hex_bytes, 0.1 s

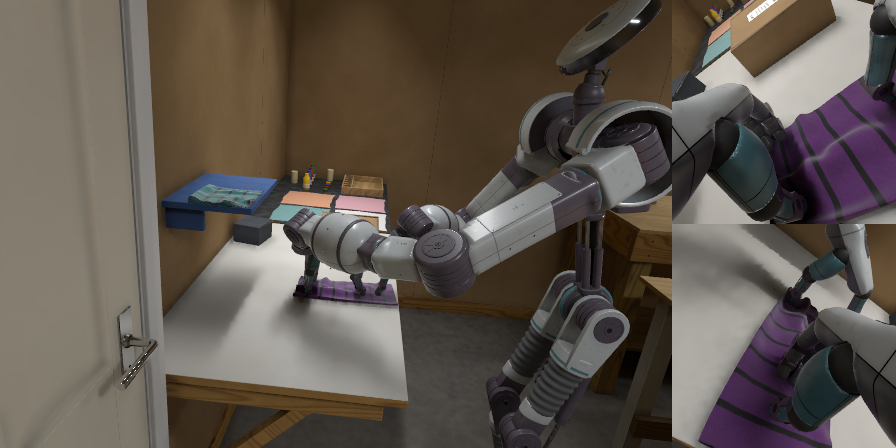R 154 648 1323, 1 100 0, -100 1 6, 26, tips 21 35 153, 30 81 155, 6 81 154. L -35 649 1349, -1 100 1, -6 1 -100, 72, tips 21 -11 153, 29 -104 155, 6 -103 154. Base. Camera 1509, 2 32 95, 100 -7 0

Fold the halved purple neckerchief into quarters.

8008008008047FC815C658008008008008008008008008008047F88067F87F681167C800800800800800800800800800800800800
